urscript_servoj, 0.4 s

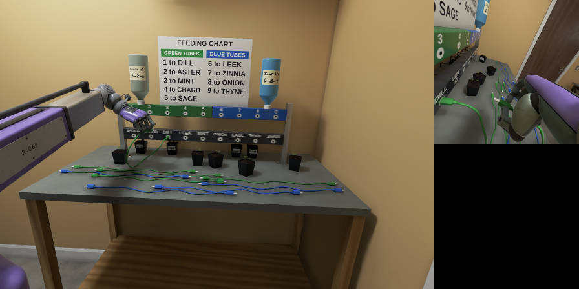R joints -26 100 204 -54 -103 113, 731 145 169, 33 -23 -92, -6 -97 22, 0, tips 18 36 105, 19 57 103, 7 32 71, -8 28 65, -18 28 63. Torso joints 570. Base. Camera -4 -509 402, 87 40 -28, 42 -91 3
servoj([-0.4561, 1.7372, 0.204, -0.9485, -1.8019, 1.9652])
rq_move(255)
set_thumb([0.018, 0.036, 0.105])
set_index([0.019, 0.057, 0.103])
set_middle([0.007, 0.032, 0.071])
set_ring([-0.008, 0.028, 0.065])
set_little([-0.018, 0.028, 0.063])
set_torso([0.570])
set_base([0.000, 0.000, 0.0000])

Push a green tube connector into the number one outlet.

servoj([-0.5719, 1.7754, 0.225, -1.0191, -1.7440, 1.8121])
rq_move(254)
set_thumb([0.020, 0.056, 0.089])
set_index([0.023, 0.038, 0.088])
set_middle([0.007, 0.031, 0.072])
set_little([-0.017, 0.029, 0.064])
set_base([0.000, 0.000, 0.0002])
